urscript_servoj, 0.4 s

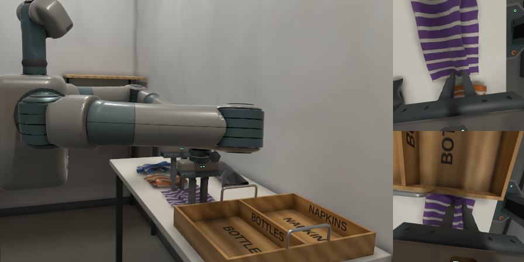R joints 92 34 -101 119 -93 80 -3, 502 -124 14, -1 0 -100, -100 3 1, 21. L joints 91 34 -100 114 88 -82 -12, 533 130 14, -1 0 -100, -100 3 1, 21. Torso joints 606. Base. Camera 49 -1138 445, 39 91 -16, 92 -39 4
servoj([1.6076, 0.5969, -1.7613, 2.0855, -1.6249, 1.4043, -0.0494]) # right
rq_move(213) # right
servoj([1.5953, 0.5917, -1.7408, 1.9871, 1.5334, -1.4228, -0.2029]) # left
rq_move(214) # left
set_torso([0.606])
set_base([0.000, 0.000, 0.0000])

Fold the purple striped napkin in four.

servoj([1.6051, 0.5966, -1.7625, 2.0877, -1.6275, 1.4030, -0.0464]) # right
servoj([1.5927, 0.5925, -1.7425, 1.9914, 1.5303, -1.4226, -0.1993]) # left
set_base([0.000, 0.000, 0.0001])
